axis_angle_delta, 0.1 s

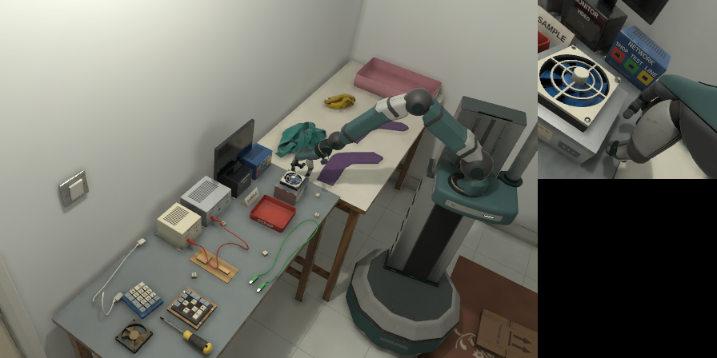R 107 -643 52, 14 -2 -99, -14 -99 0, 25, tips 15 19 124, 15 75 126, 6 43 74. Base. Camera 1612 -383 1388, -71 -19 -68, -34 93 10

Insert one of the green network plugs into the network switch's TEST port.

position: 1.1 -0.2 -0.4; rotation: -0.22 -0.97 -0.07 0.8; gripper: 2.6; thumb: -0.1 0.0 0.0; index: 0.0 -0.1 0.0; middle: 0.0 0.0 0.0
base: 0.0 0.0 0.0
